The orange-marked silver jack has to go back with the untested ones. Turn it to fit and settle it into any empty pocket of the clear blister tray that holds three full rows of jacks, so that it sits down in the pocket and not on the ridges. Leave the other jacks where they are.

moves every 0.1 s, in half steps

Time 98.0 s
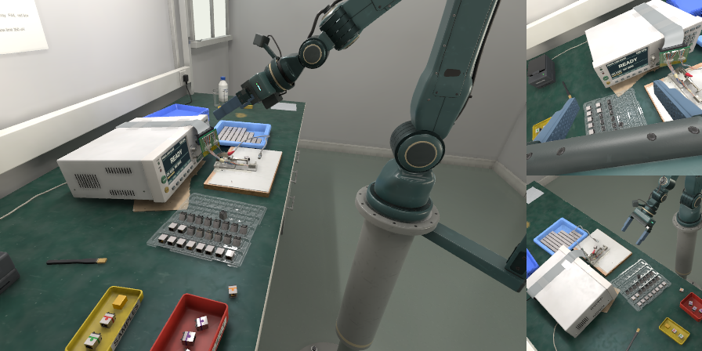C529 R483552415425561526536505593110

R500500500500500500460
R501508484500498500460
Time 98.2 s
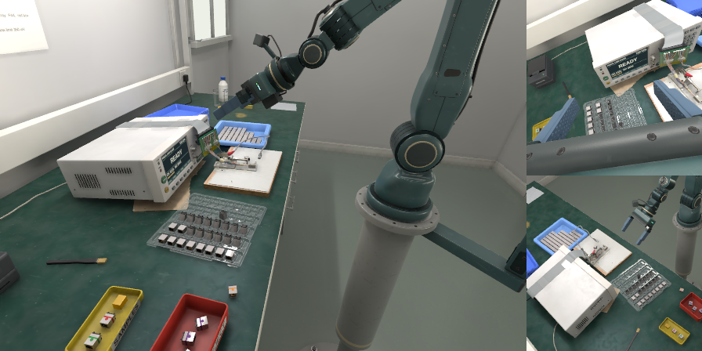C529 R483552415425561526536505593110

R500522459500494497460
R497538431500490494500
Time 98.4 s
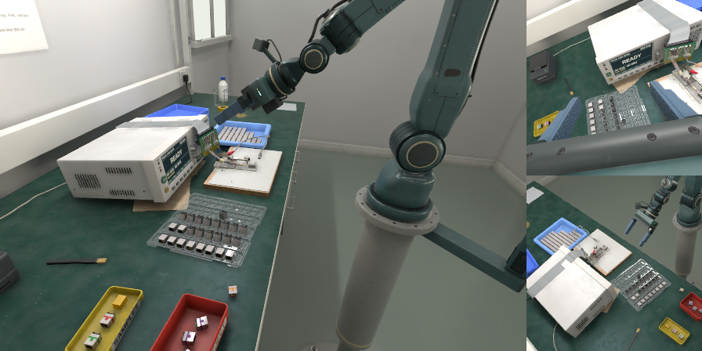C529 R483554411425561525535505594100

R492548413501486493460
R490554403501482493460
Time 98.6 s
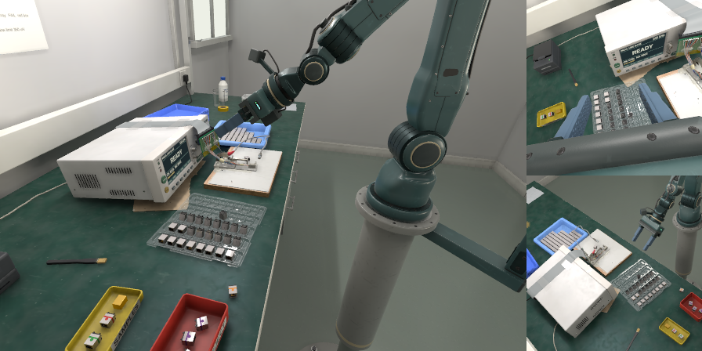C529 R482560400425563521529503596070

R487558400500480492467
R486560399501480490500
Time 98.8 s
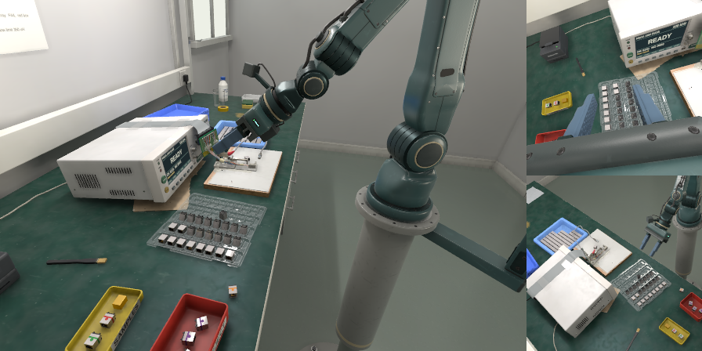C529 R480566390426566515522502597043

R486562399501478490500
R487564400501476490500
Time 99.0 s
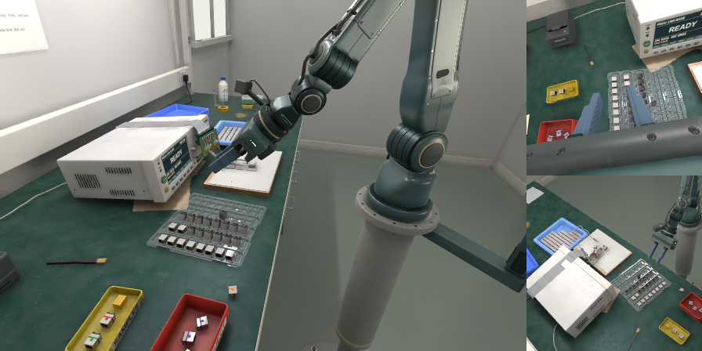C529 R479572379427568510515501599037

R492566404500476489500
R499570405500476489500
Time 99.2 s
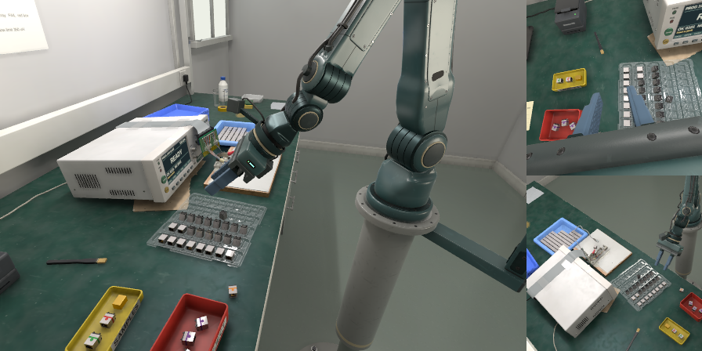C529 R478579370430571504506500600037

R506574409500476489500
R515580418501478490500
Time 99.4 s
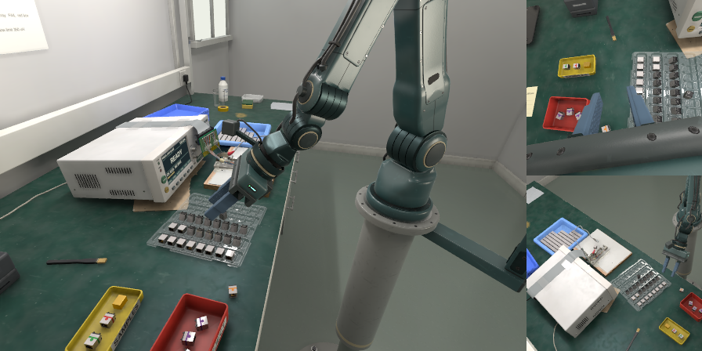C529 R479587360432573499498500600037

R524584429500480492500
R530588443500482492500
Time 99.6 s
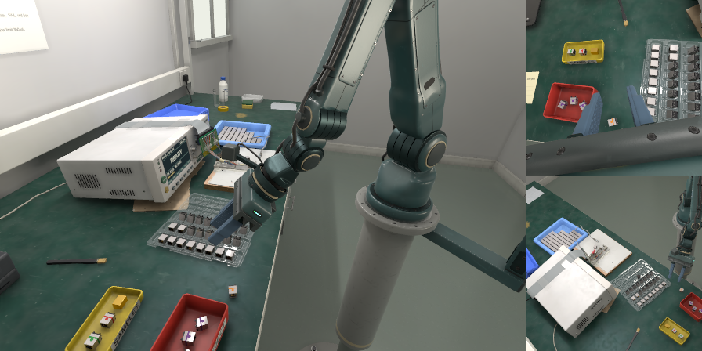C529 R481594355434575496493500600037

R531588461500484494500
R528578479500488494500
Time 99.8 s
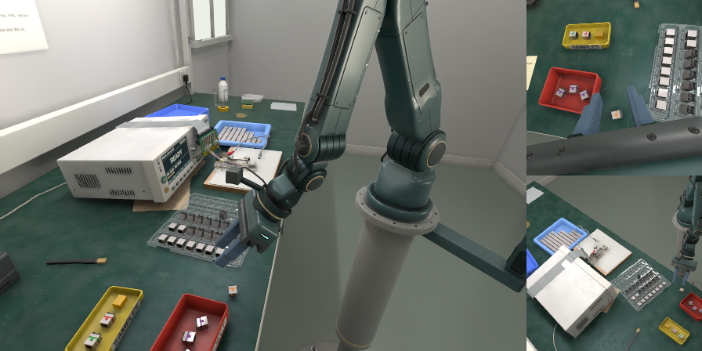C529 R485605350436577491486500599037

R520558494498492496500
R510534498500494497500
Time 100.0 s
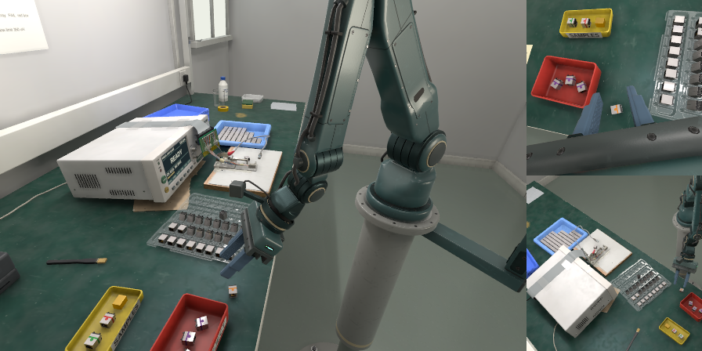C529 R487610350438578489484500599037

R503514500
hold
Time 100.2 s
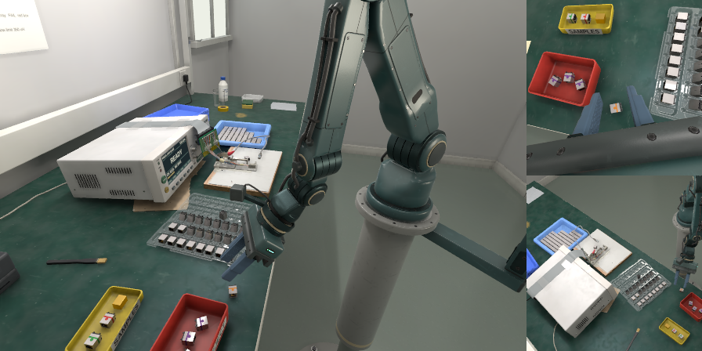C529 R487611349438578489483500598037

hold
R500504500
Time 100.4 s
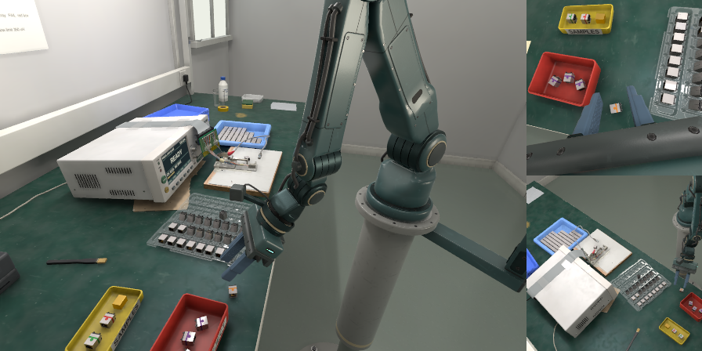C529 R487611349438578489483500598037

R503520497
R507536493500500497500
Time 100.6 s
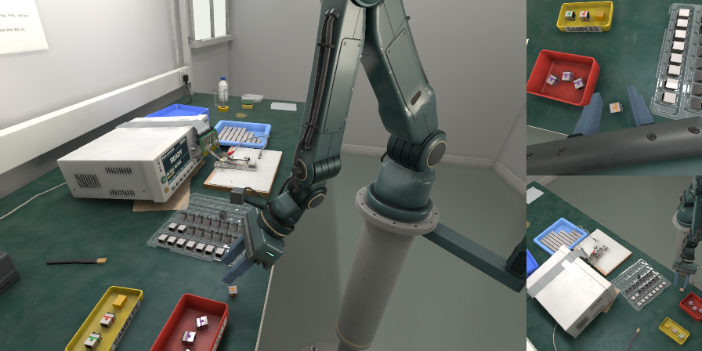C529 R487614349438578489483500599037

R508548491
R507550493
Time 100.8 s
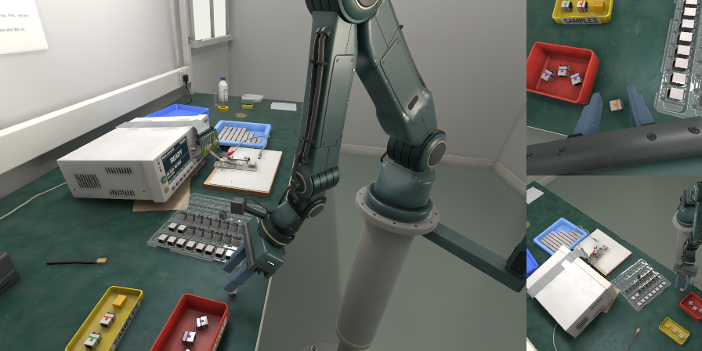C529 R488619348439578489483500598037

R506542497
R501528499
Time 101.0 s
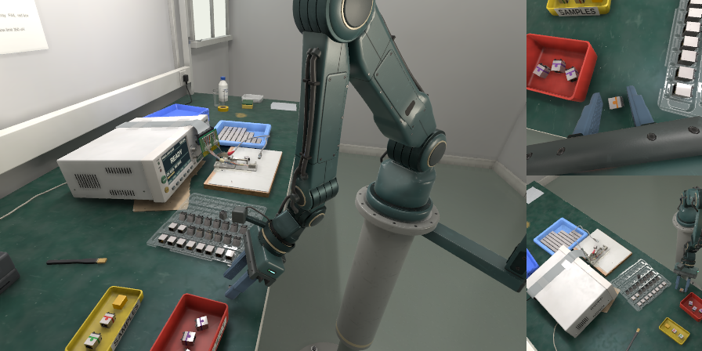C529 R488623348439579489483500598037

R501516499
R500506500501500499500
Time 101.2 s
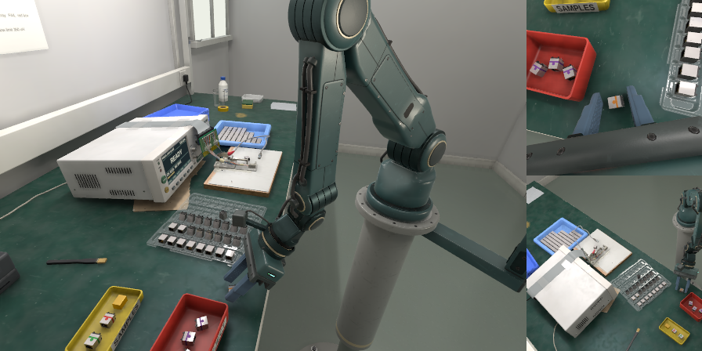C529 R488624348439578489483500598037

hold
hold
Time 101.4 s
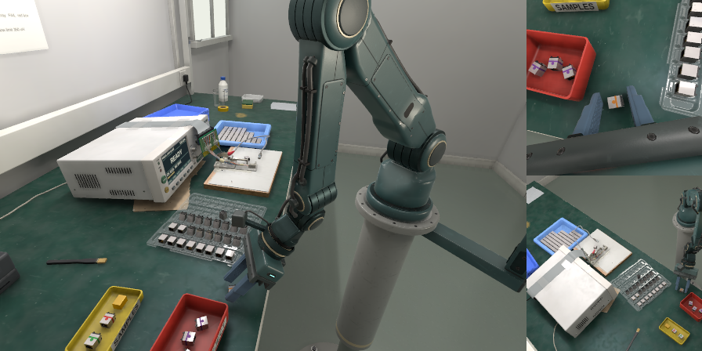C529 R488624348439579490483500598037

hold
R500500500500500500463
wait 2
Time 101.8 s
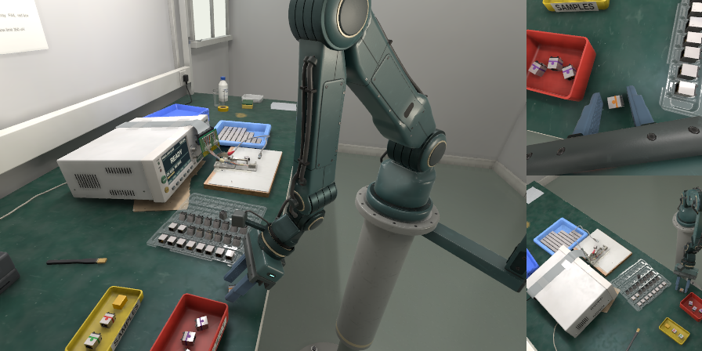C529 R488624348439579490483500598037

hold
hold
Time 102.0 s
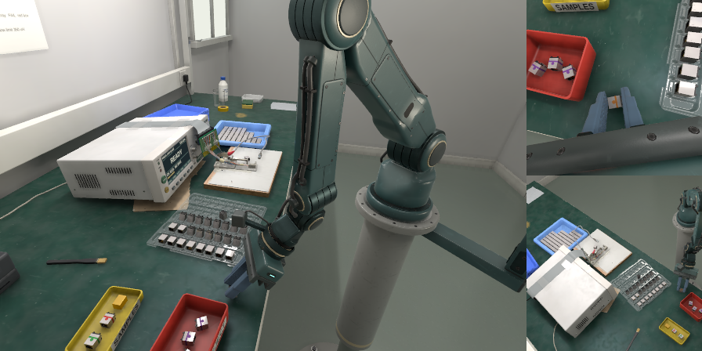C529 R488624348439579490483500598021

hold
R500490503
R499474507
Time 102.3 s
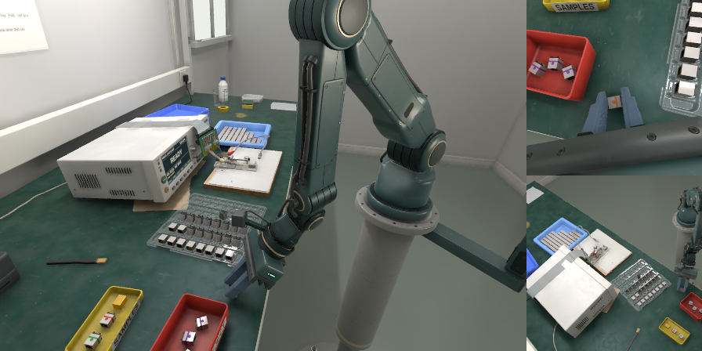C529 R488624348439579490483500598021

R491458524500502500500
R480452547500506500500
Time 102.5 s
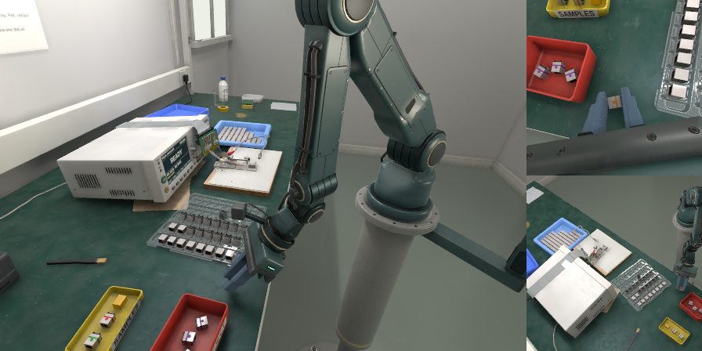C529 R488620350439579490483500599021

R474456571500512500500
R468468586500518500500
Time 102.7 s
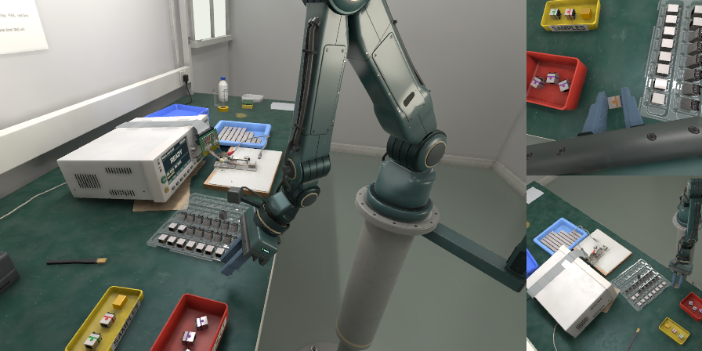C529 R485615357439579492487500599021

R464476596500522500500
R460484600500524500500
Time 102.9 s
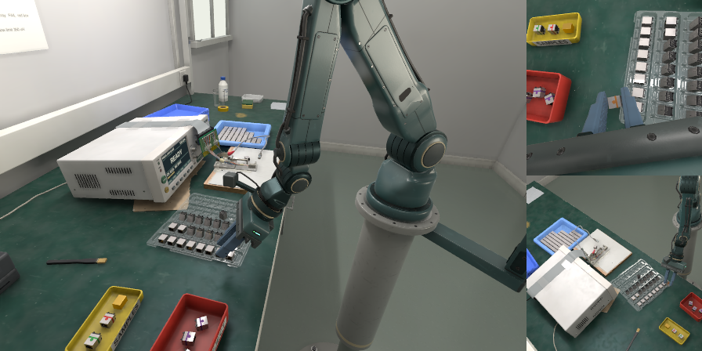C529 R481612366439579496494500600021

R462490601500526500500
R462494601500528500500
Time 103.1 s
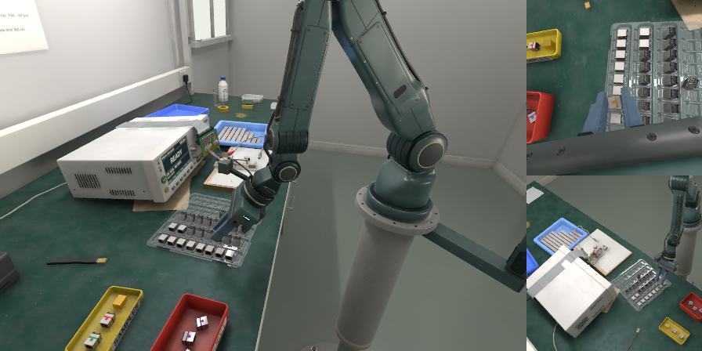C529 R479611374439579500501500600021

R465496601501528501500
R463500600501526501500
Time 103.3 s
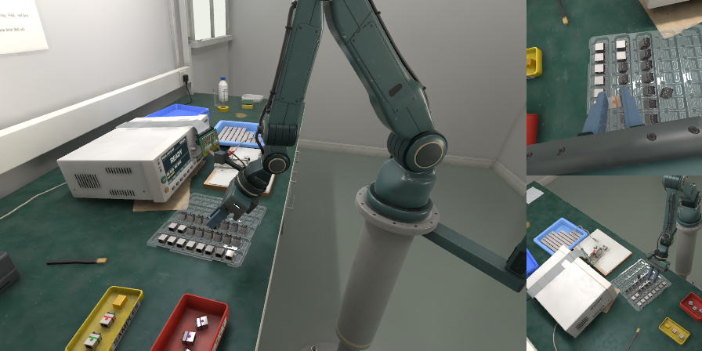C529 R474611387439579508513500599021

R464506599500524500500
R464510599500522500500
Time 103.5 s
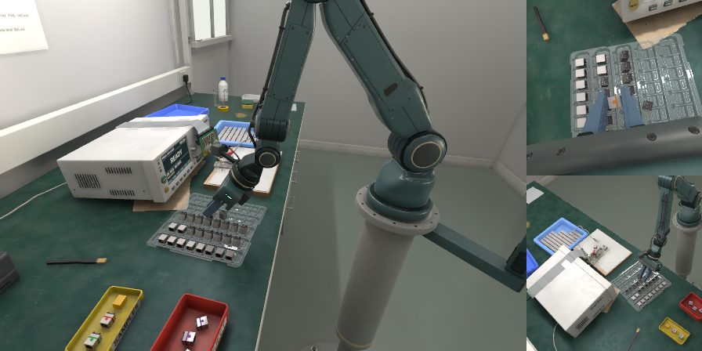C529 R470611397440579513522500598021

R468516589500518500500
R474522571500512500500
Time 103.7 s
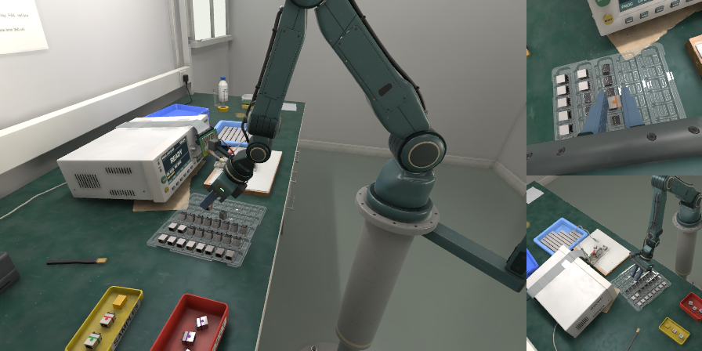C529 R467613407441579517528500596021

R480528550500506500500
R488528530
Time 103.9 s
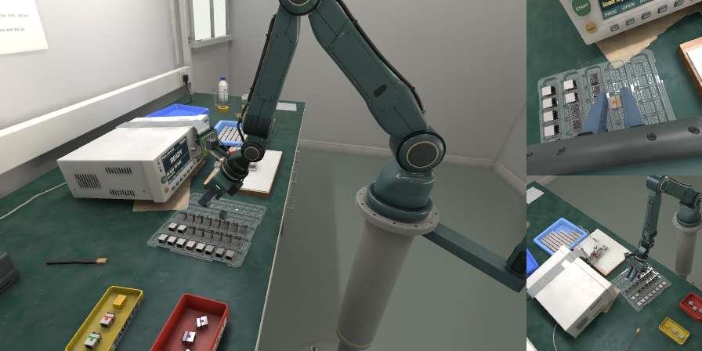C529 R465615412441579518530500595021

R496522513
hold
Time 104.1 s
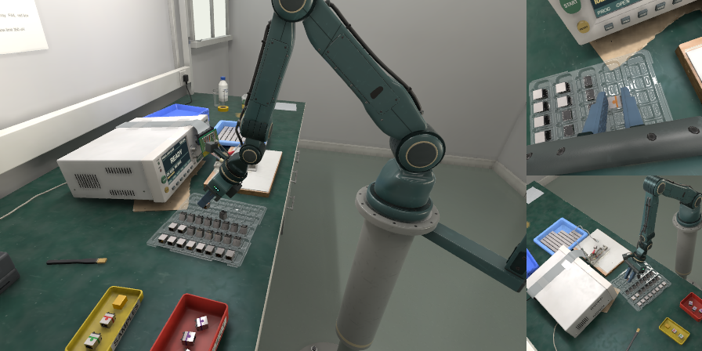C529 R464618414442579519531500595021

hold
hold
R500502500
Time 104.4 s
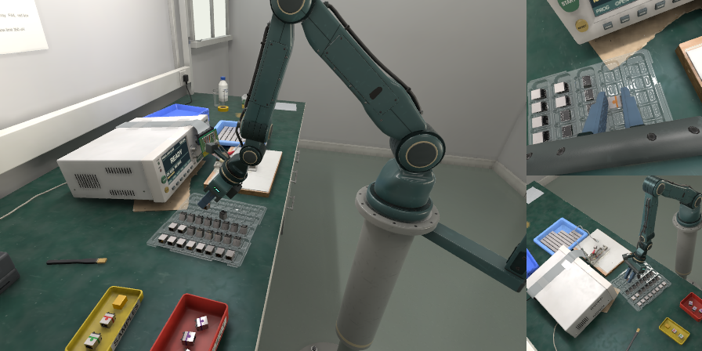C529 R464618414441579519531500595021

R500506500
R499510501
